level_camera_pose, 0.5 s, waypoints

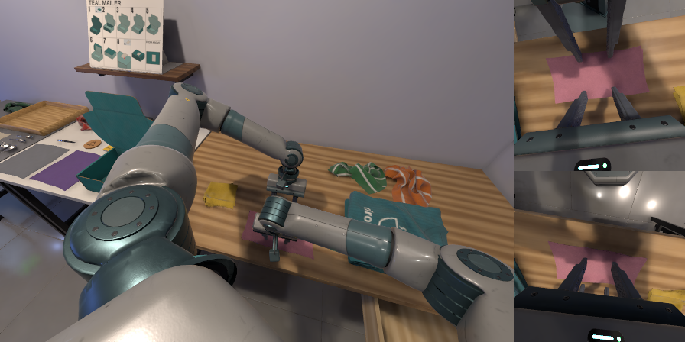R 67 644 362, 8 95 30, -97 0 26, 59. L 93 643 454, -6 98 -20, -97 0 25, 59. Base. Head 52 42. Camera 1494, 0 67 74, 100 0 0
R517661340508595530403500526059 L523661364494598480403500525059 B500500500 E500500

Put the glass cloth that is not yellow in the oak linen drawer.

R517669341 L523669363494598480403500525059
